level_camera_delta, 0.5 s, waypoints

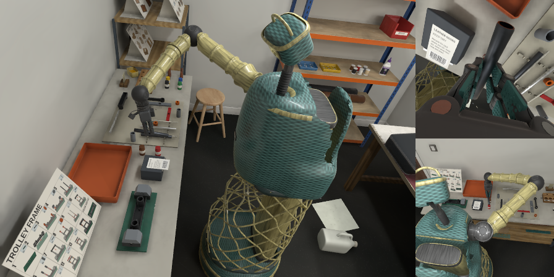R -218 1029 1214, 16 99 -2, -22 6 97, 19. Base. Camera 1223, 7 65 75, 99 -10 0

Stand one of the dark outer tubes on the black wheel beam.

R503465324481458551490 B500500500
